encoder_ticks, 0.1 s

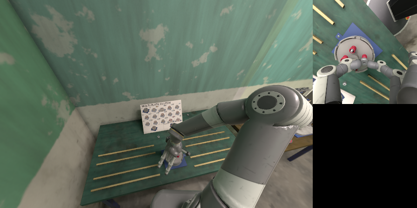R joints 47 34 61 140 -68 41 -92, 395 53 96, 0 0 -100, -79 61 0, 13, tips 0 -21 157, 30 120 161, 0 15 159, -30 119 162. Torso joints 804. Base. Camera 26 158 865, 78 2 -63, 3 -100 0
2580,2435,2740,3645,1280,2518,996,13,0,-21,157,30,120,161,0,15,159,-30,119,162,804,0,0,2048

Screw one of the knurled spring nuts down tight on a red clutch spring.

2546,2404,2696,3644,1334,2483,1262,0,0,-17,156,30,115,165,0,10,158,-30,117,162,804,0,0,2048
